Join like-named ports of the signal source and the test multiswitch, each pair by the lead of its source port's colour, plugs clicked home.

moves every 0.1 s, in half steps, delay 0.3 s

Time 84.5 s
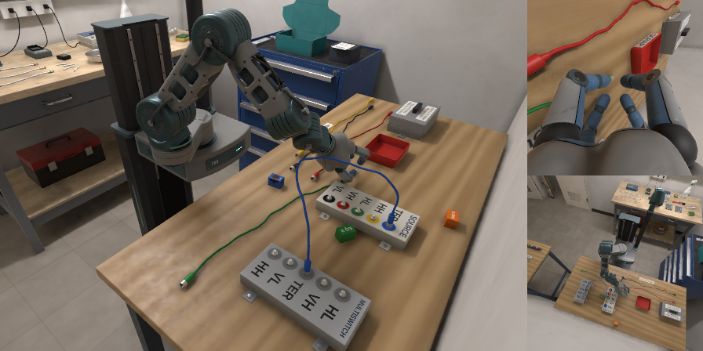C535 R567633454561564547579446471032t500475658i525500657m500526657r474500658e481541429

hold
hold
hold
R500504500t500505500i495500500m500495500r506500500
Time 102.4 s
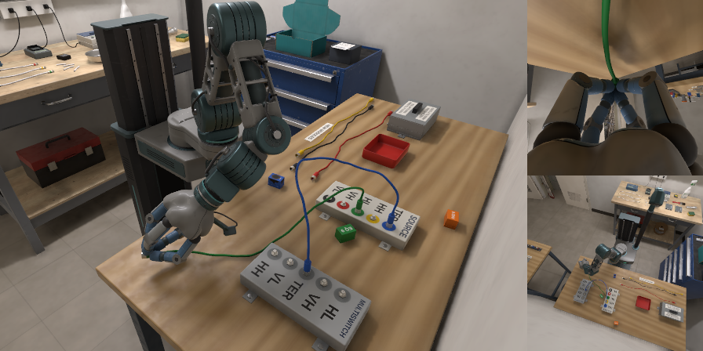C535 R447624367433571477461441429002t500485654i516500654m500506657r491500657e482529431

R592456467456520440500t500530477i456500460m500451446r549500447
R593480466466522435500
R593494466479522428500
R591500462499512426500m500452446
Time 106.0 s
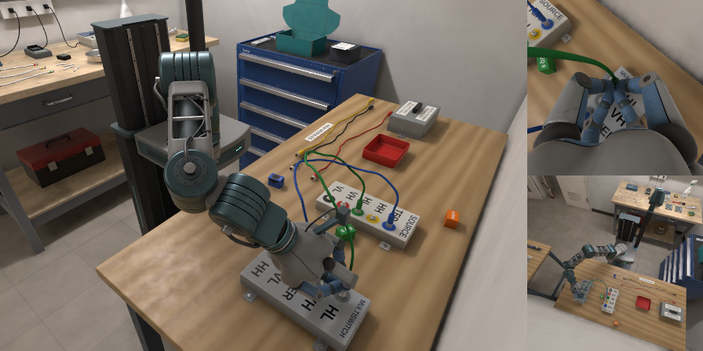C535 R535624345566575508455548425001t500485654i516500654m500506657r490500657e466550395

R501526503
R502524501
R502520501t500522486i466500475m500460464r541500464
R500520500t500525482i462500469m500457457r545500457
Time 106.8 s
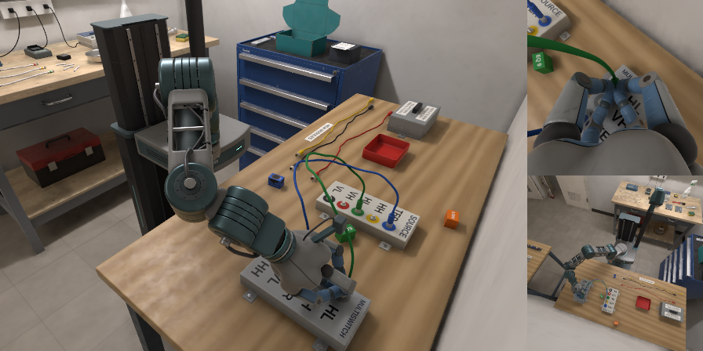C535 R535629346568573509456550425001t500485654i516500654m500506657r490500657e466553393

R503524499
R503526499502502504500
hold
hold
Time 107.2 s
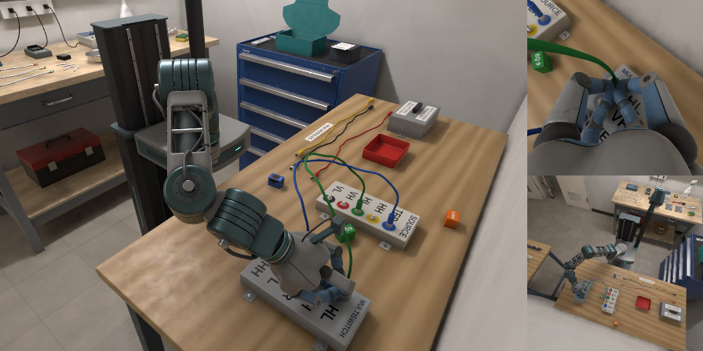C535 R535629346568572509457550425001t500485654i516500654m500505657r490500657e466553393

R502516501t500529478i457500461m500454449r548500449
R498506503t500519488i469500478m500468470r534500470
R485500503t500501499i493500496m500499493r504500492
R468494500t500490504i509500504m500519501r485500500
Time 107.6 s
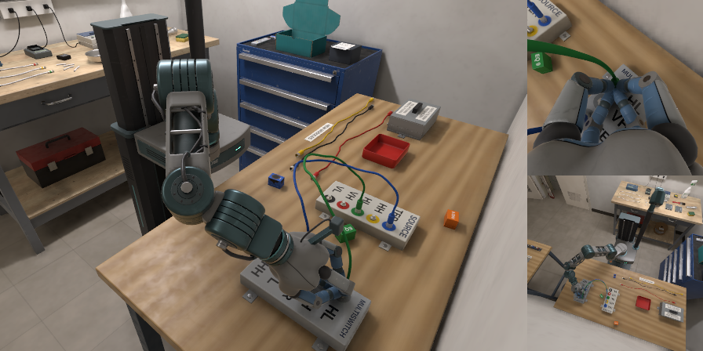C535 R535629346569572509457550425001t500485654i516500654m500505657r490500657e466553393

R454474497499502506500t500488504i510500504m500519502r485500501
R449452496498506508500i511500504
R449428505496514519500t500496501i505500501
R444410517497520530500
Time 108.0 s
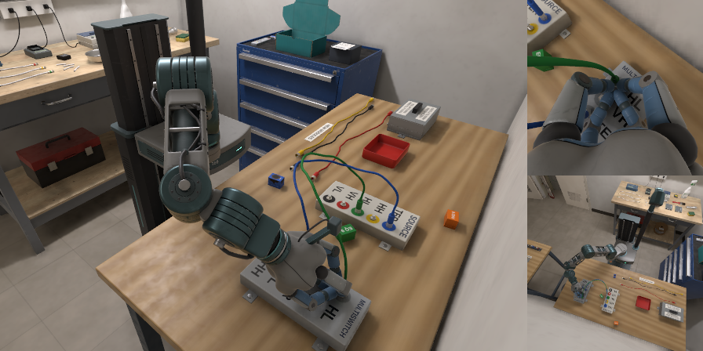C535 R531628346568573509455550426014t500481656i519500655m500514655r484500655e463550394

R440402544492514542500
R434408568491502548500
R430432591495482545500
R428456606498468540500
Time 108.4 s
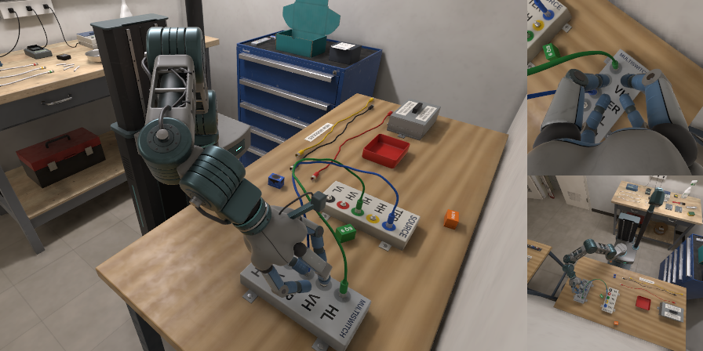C535 R519613347556583500441540430032t500474658i526500657m500525657r475500657e461535410

R439480619499460538500
R457492632497456537500
R482498641497454537500
R501498641498454536500
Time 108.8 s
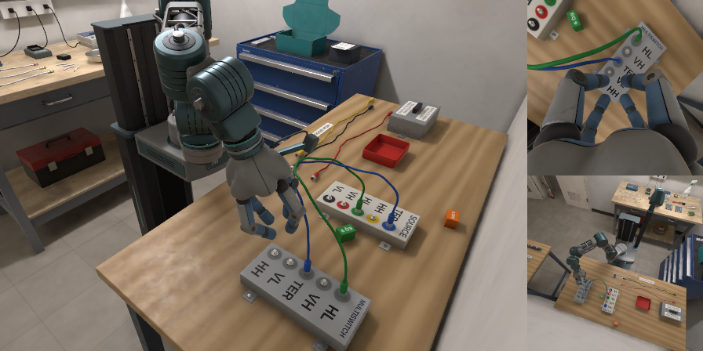C535 R503601366529596500442518420032t500474658i526500657m500525657r474500657e462525433

R522498639496456535500
R541500638494456535500e489508563
R557500634491454536500
R568502628491454536500
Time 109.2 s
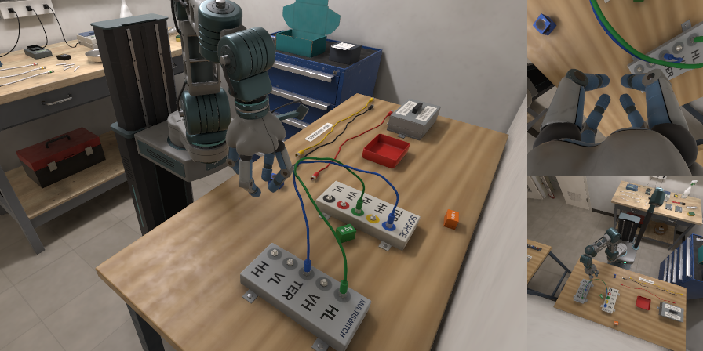C535 R500600395505600503468504405032t500474658i526500657m500525657r474500657e462524457

R579504623489454535500
R588508621487454534500
R592526617483456534500
R595550612476460535500
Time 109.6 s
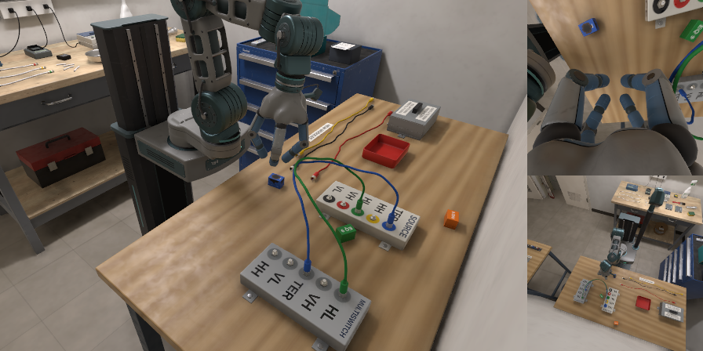C535 R511600421481598493499493400032t500474658i526500657m500525657r474500657e468524461

R597572608462472531500
R596586603447484525500
R584588587442494513500
R568582566447502504500
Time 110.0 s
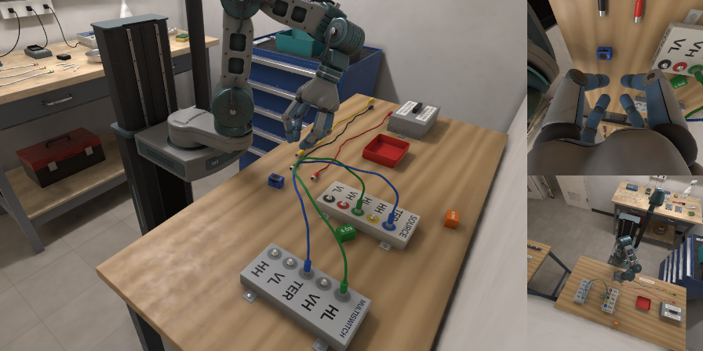C535 R529607444463588471531482407032t500474658i526500657m500525657r474500657e500527474

R542558540464504498500
R521534519480502498500
R507512504
hold
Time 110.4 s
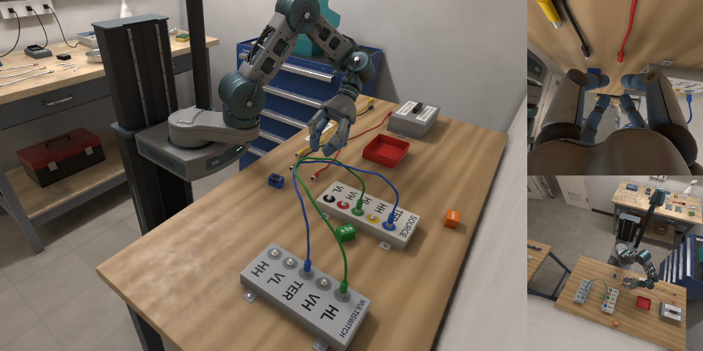C535 R545624461456566439537452421032t500474658i526500657m500525657r474500657e527544500

hold
hold
hold
R488516481500498496500
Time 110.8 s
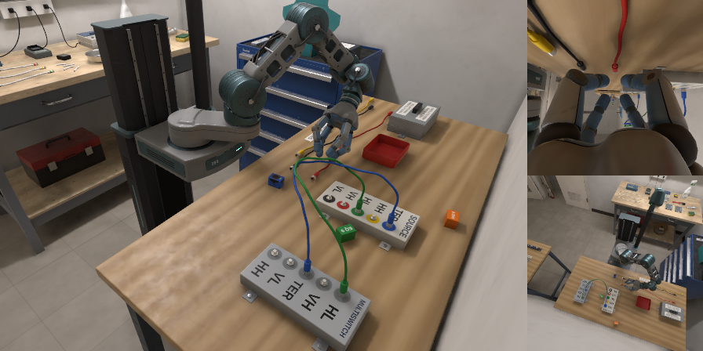C535 R547626462456563436536447423032t500474658i526500657m500525657r474500657e529546502

R476532466499496493500
R470540455498498495500
R477538464
R485528478
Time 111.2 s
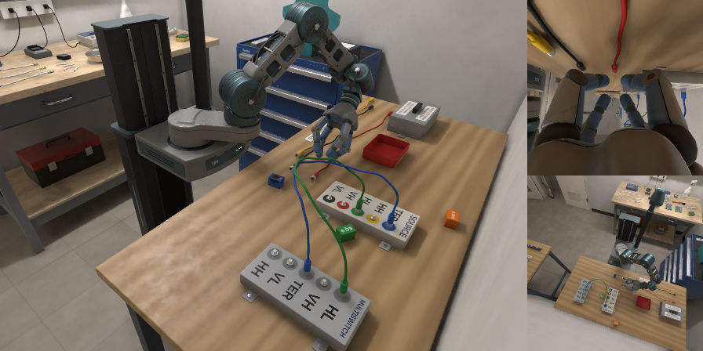C535 R545629460458564435536446424032t500474658i526500657m500525657r474500657e526544498

R491518488
R496508495
hold
hold
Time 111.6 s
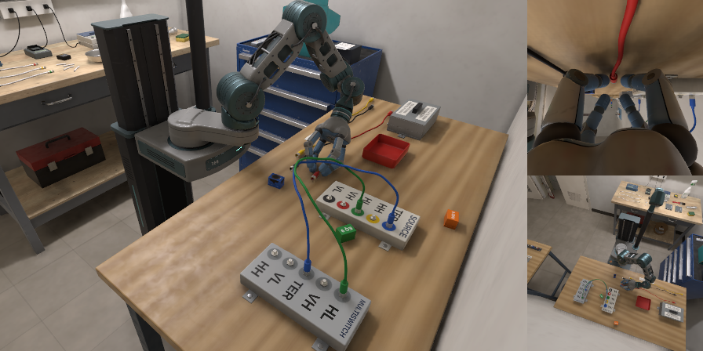C535 R541636453459564435536445424032t500474658i526500657m500525657r474500657e526544494

R501504498t500505500i495500500m500495500r504500500
R501506498
R500508500t500505500m500495500r504500500
R500506500m500495500r505500500
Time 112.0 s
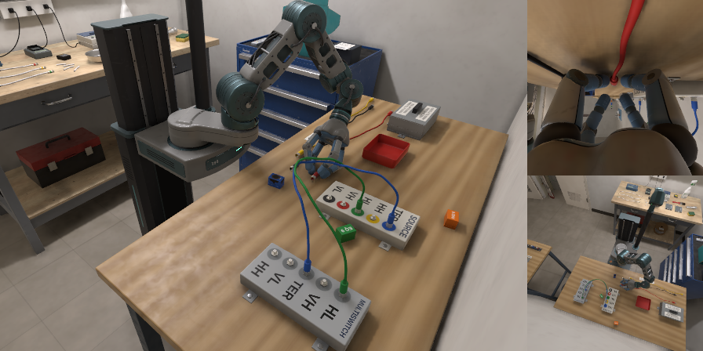C535 R541636453460564435536446424032t500475657i526500657m500525657r474500657e526544494

R500508500t500499500i502500500m500495500
Rm500495500r505500500
R501508498i502500501m500495500r505500500
R501508498m500495500r505500500
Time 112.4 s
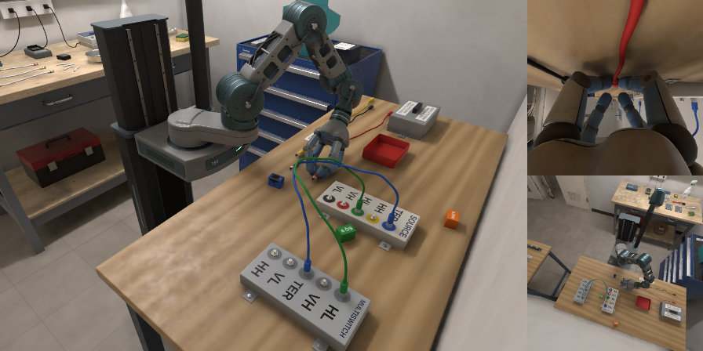C535 R541637453460564435535445424020t500480657i521500657m500519657r480500657e527544494

Ri503500501m500495500r505500500
Rm500495500r505500500
Rm500495500r505500500
Rm500494500r505500500
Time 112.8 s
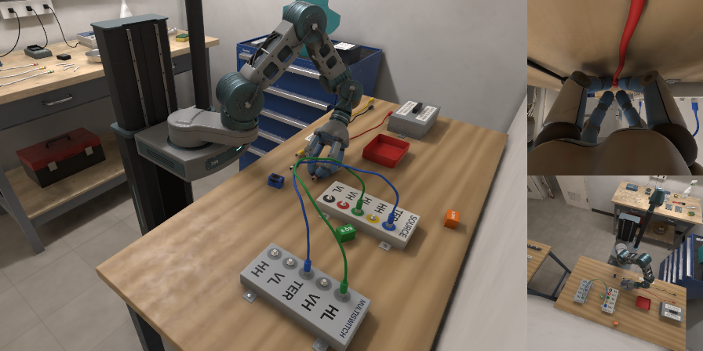C535 R541637453460564435535445424014t500480656i520500656m500513658r485500657e527544494

R500508500r506500499
Rt500505498i493500497m500487493r512500493
Rt500519489i471500483m500466474r533500475
R501508498t500531478i456500464m500452451r547500453
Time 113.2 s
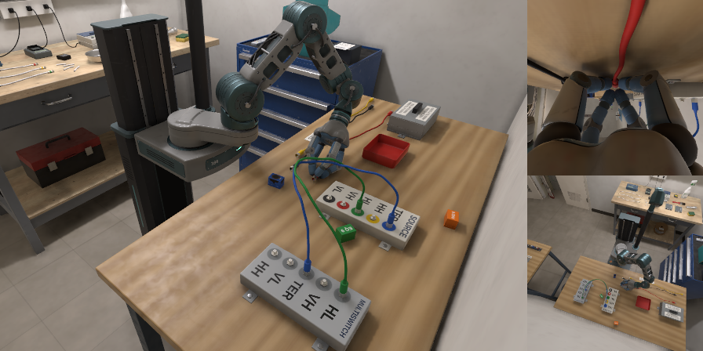C535 R541637453460564435535445424010t500480656i521500656m500510659r488500659e527544494

Rt500533475i453500457m500451444r550500446
R498500499i454500458m500452445r549500447
R498492499m500452446
R492470491502500497500t500531477
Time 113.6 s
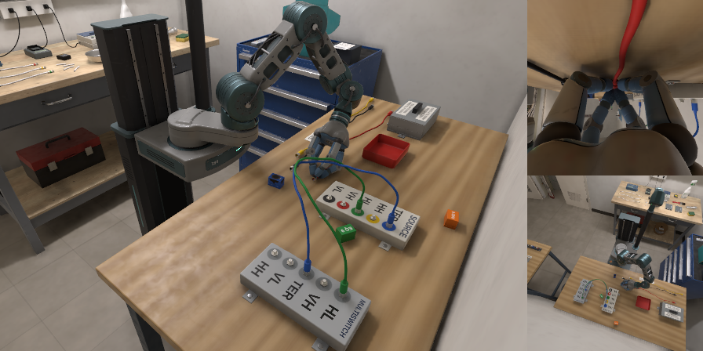C535 R541638453460564435535445424004t500484654i518500655m500506657r491500657e527544494

R481438477505500491500t500527482i458500465m500456455r545500455
R460414457512500484500t500522486i464500473m500461464r540500464
R441402434517500475500t500523486i463500472m500460463
R424404415521502468500t500528481i457500464m500455453r546500454
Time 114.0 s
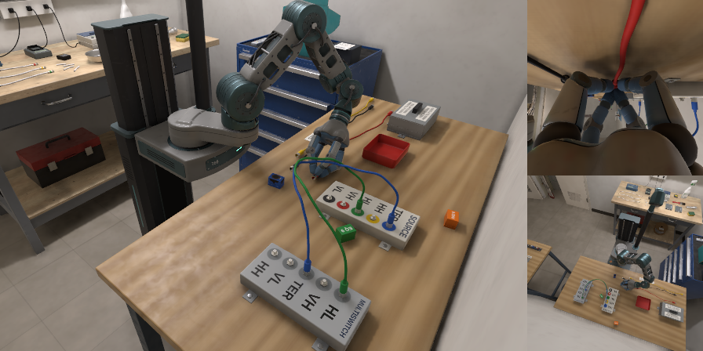C535 R540634451461566436535446423003t500484654i518500655m500506657r491500657e521539491

R416410404524504465500t500531477i454500457m500452446r549500447
R415426399525506464500
R415452394525508464500e302512415
R415476390525510464500e317524446
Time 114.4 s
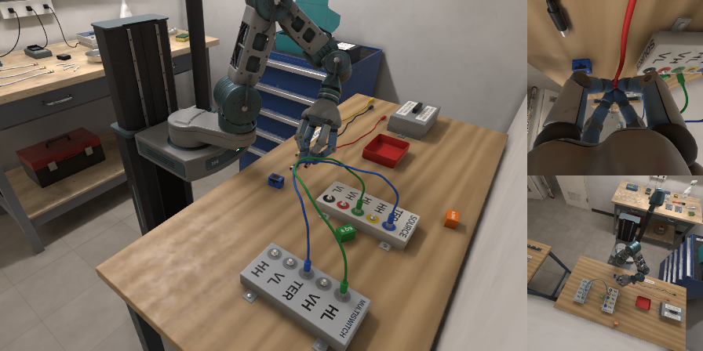C535 R527614437475580445524451417003t500484654i518500655m500506657r491500657e485524468

R419492387525510464500
R422498387526512462500t500527481i457500464m500455453r546500454
R425498386528512463500t500530478i454500458m500453447r549500447
R429496382528514463500m500453446
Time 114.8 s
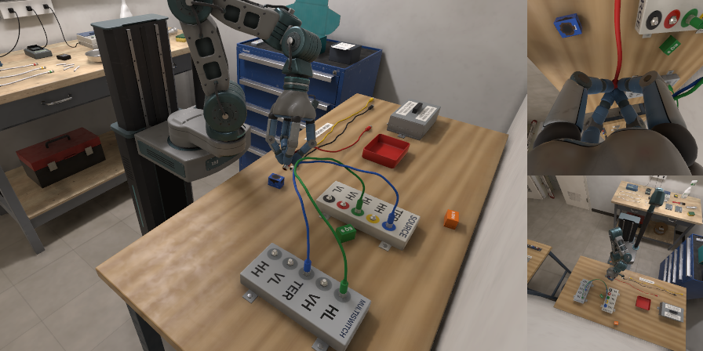C535 R510606415496593463508463407002t500485654i518500655m500506657r491500657e447528456

R435498376530516464500
R445500370530516464500
R457502365531516465500
R479502364531518465500
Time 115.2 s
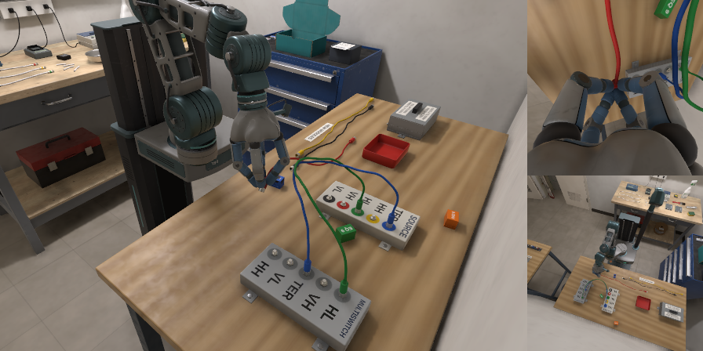C535 R496606392517597481492482402002t500485654i518500655m500506657r491500657e440525456

R508504364533520466500
R537506378531520469500
R561510408529518473500
R579510434527516476500
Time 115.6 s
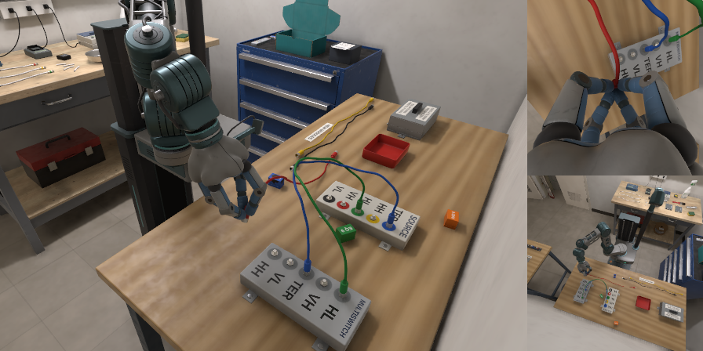C535 R490605365539592499478508403002t500485654i518500655m500506657r491500657e442528423

R592530456526516478500
R604562471527516481500
R602580491523512483500
R589584509513508489500
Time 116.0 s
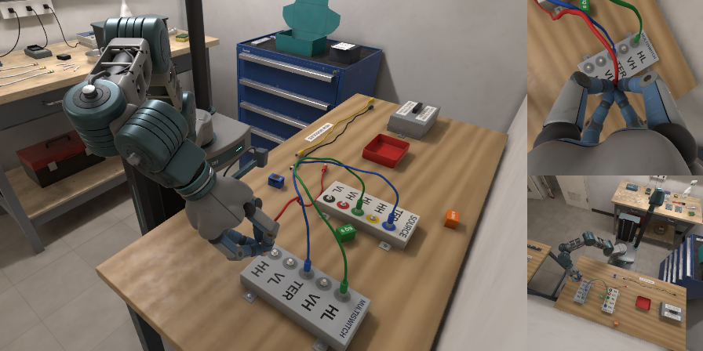C535 R502606348555583511470532410002t500485654i518500655m500506657r491500657e446546396

R569564521506504494500
R553536528
R539514524
R525504517
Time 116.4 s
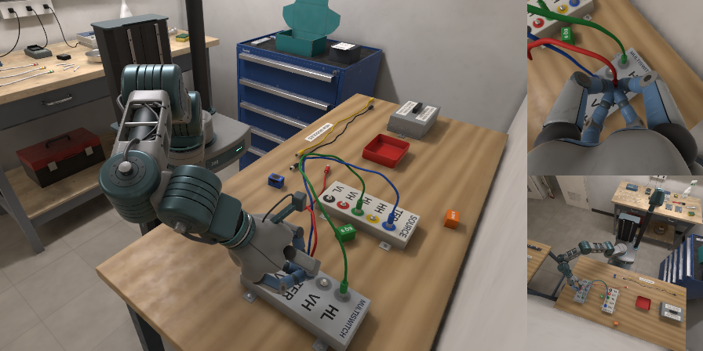C535 R521621347564575518468547418002t500485654i518500655m500506657r491500657e455554390

R510500506t500526482i458500466m500457456r545500456
Rt500522486i464500473m500462465r540500465
Rt500523486i463500472m500461463r541500463
hold
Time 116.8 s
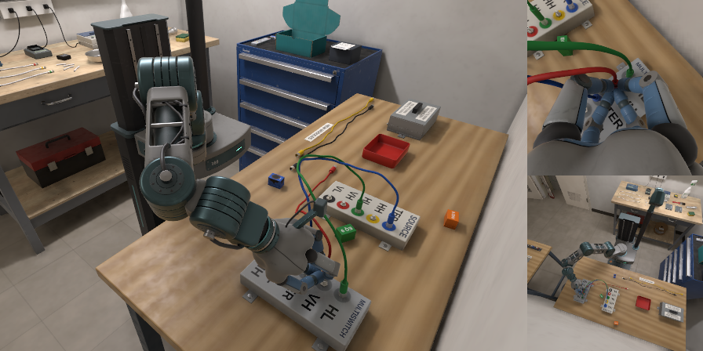C535 R527624351564575518468547418002t500485654i518500655m500506657r491500657e458551392

Rt500522486m500461464r540500464
R502500501t500524484i461500470m500459461r542500461
Rt500527481i457500464m500456455r546500455
Rt500529480i455500461m500454451r547500451
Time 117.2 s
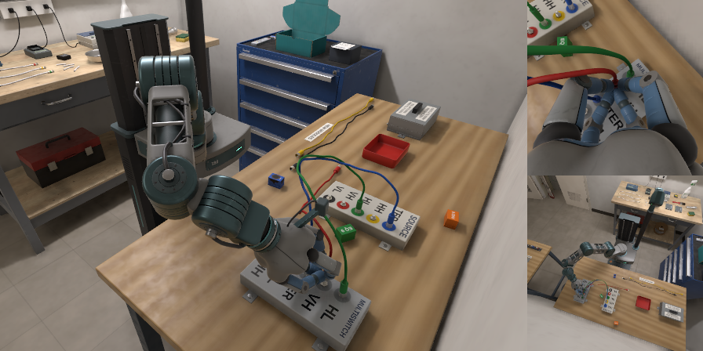C535 R527624351564575518468547418002t500484654i519500655m500506657r491500657e458551392

Rt500524484i460500469m500459460r543500460
R500500500t500521487i465500474m500463466r539500466
Rt500522486i462500471m500461463r541500463
Rt500521487i464500474m500463466r539500466
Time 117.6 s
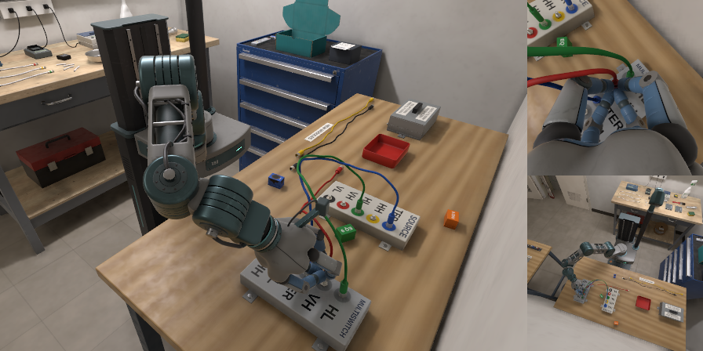C535 R528624351564575518468547418002t500485653i519500655m500506657r491500657e458551393

Rt500524484i460500468m500459460r543500460
Rt500526483i458500466m500457457r545500457
Rt500526482i458500465m500457456r545500456
Rt500521487i463500473m500462465r540500465
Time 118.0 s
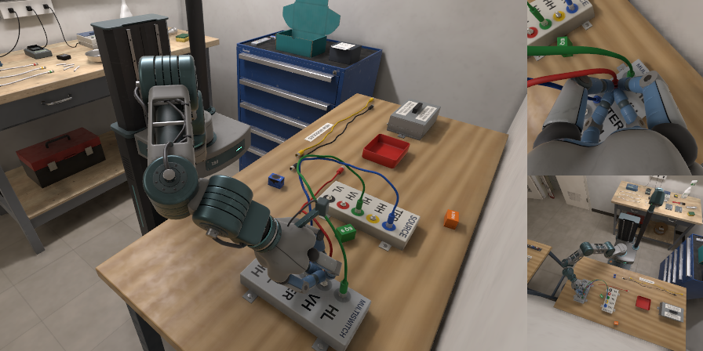C535 R528624351564575518468547418002t500485654i519500655m500506657r490500657e458551393

Rt500520487i464500473m500463466r539500466
Rt500521486i462500472m500461464r541500464
Rt500522486i462500471m500461463r541500463
hold
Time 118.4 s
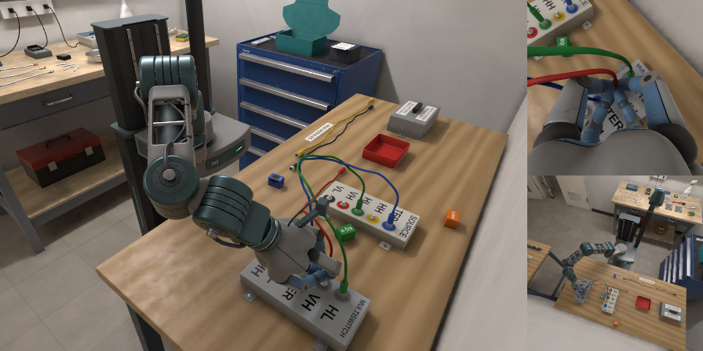C535 R528624351564575518468547418001t500485653i519500656m500506657r490500657e458551393

Rt500520487i464500473m500463466r539500466
hold
hold
hold
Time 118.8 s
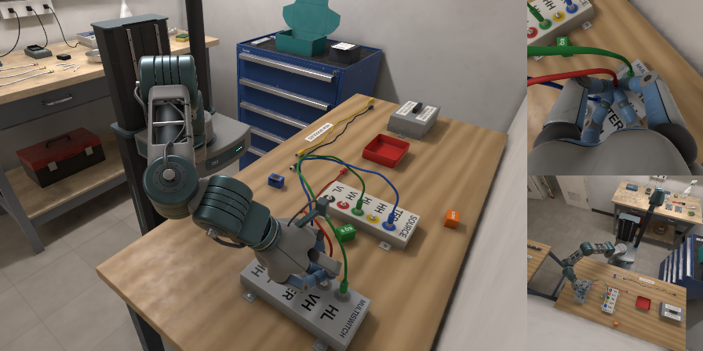C535 R528624351564575518468547418001t500485653i519500656m500506657r490500657e458551393

Rt500523484i459500468m500459460r543500460
Rt500520487i464500473m500463466r540500466
Rt500520488
hold
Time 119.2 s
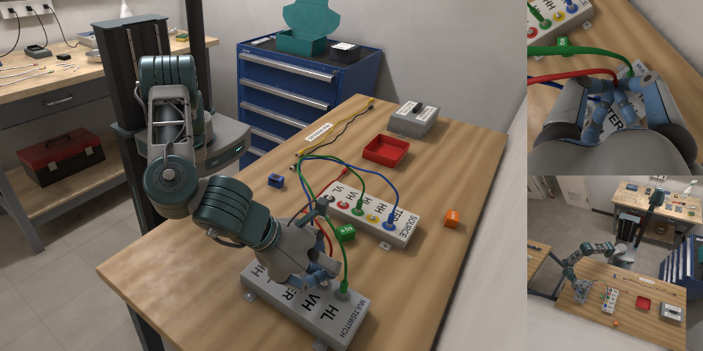C535 R528624351564575518468547418001t500485653i519500656m500506657r490500657e458551393

Rt500523485i459500468m500459460r543500460
Rt500526481i456500462m500456454r547500453
Rm500456453
Rt500522486i461500470m500460463r542500462
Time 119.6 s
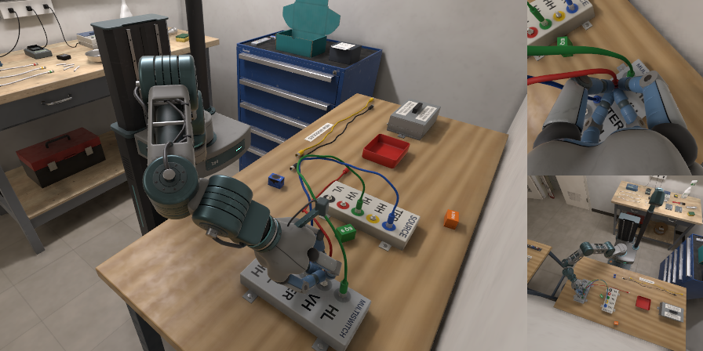C535 R528624351564575518468547418001t500486653i519500656m500506657r490500657e458551393

Rt500519488i464500474m500463467r539500466
hold
hold
hold
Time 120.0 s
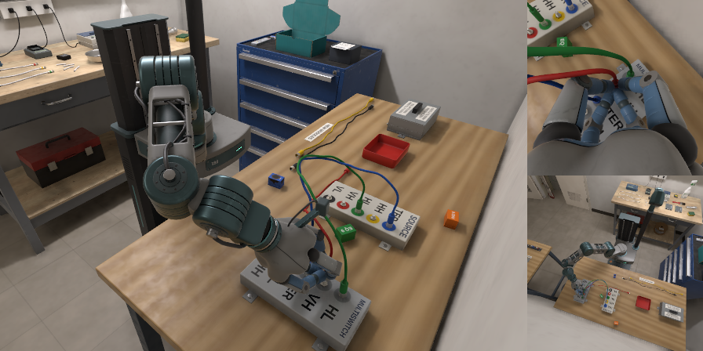C535 R528624351564575518468547418001t500486653i519500656m500506656r490500657e458551393

hold
hold
hold
hold
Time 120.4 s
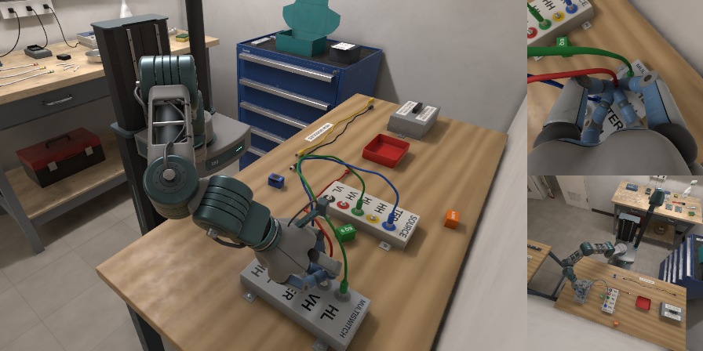C535 R528624351564575517467547418001t500486653i519500656m500506656r490500657e458551393

hold
hold
hold
hold
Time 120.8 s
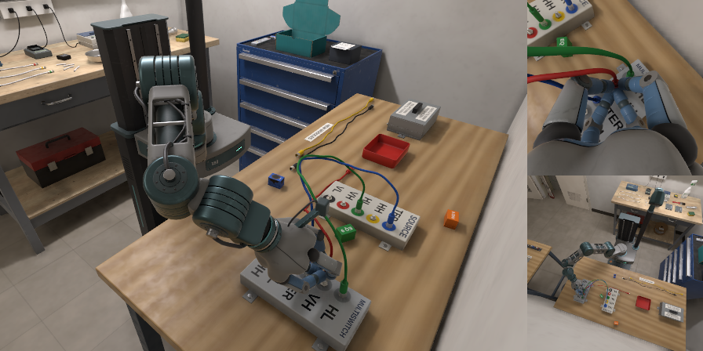C535 R528624351564575518467547418001t500486653i519500656m500506656r490500657e458551393

hold
hold
hold
hold
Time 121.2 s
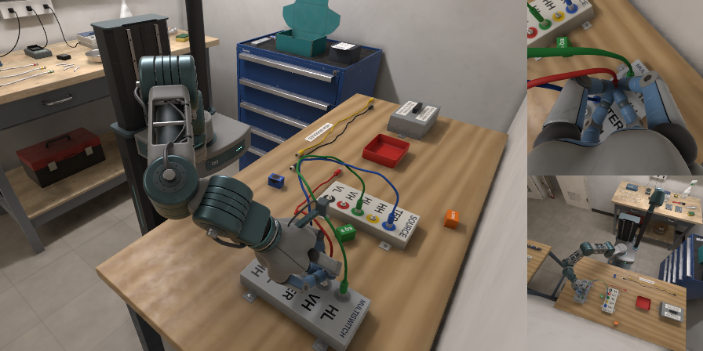C535 R528624351564575518468547418001t500486653i519500656m500506656r490500657e458551393

hold
hold
hold
hold
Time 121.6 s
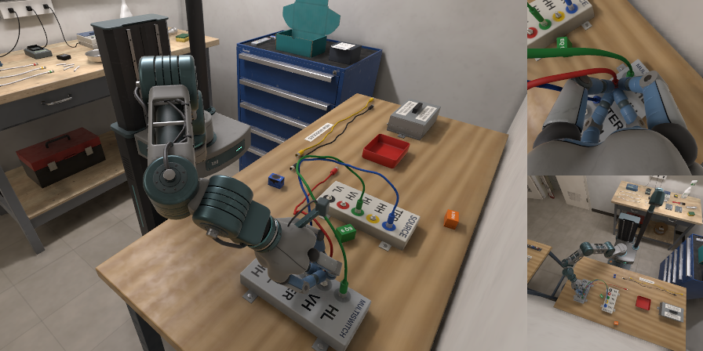C535 R528624351564575518467547418001t500486653i519500656m500506656r490500657e458551393

R499506502
R496514502500500504500
R495520502
R497522501498500503500
R500520500
R500518500t500523485i459500468m500459461r544500460
